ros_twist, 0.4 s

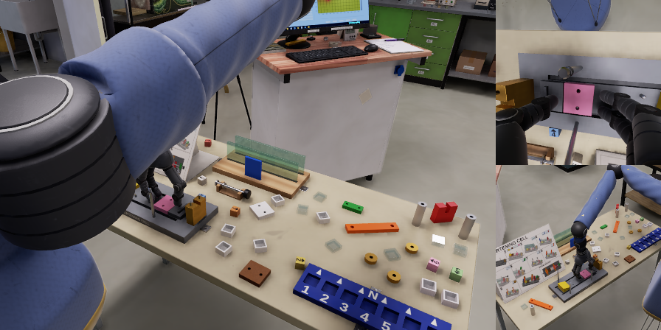R 622 -21 58, -4 -13 -99, 25 96 -14, 69, tips 0 -46 176, 15 45 178, -15 45 178. Base. Camera -160 -498 727, 81 24 -53, 29 -96 2

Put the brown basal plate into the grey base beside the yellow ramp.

twist: {linear: {x: 0.000, y: -0.001, z: 0.030}, angular: {x: 0.00, y: 0.00, z: 0.00}}
gripper: {position: 0.069}
thumb: {thumb_x: 0.000, thumb_y: 0.000, thumb_z: 0.000}
index: {index_x: 0.000, index_y: -0.004, index_z: 0.000}
middle: {middle_x: 0.000, middle_y: -0.004, middle_z: 0.000}
cmd_vel: {linear: {x: 0.000, y: 0.000}, angular: {z: 0.000}}
